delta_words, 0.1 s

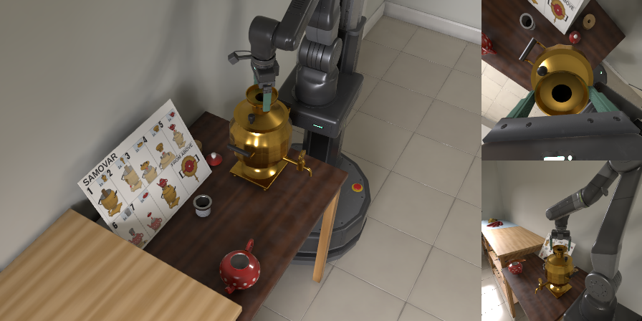R 63 1090 1295, 0 100 0, -22 0 98, 102. Camera 1429, 0 73 69, 100 0 0

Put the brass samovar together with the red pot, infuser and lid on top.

R down 1 open 8
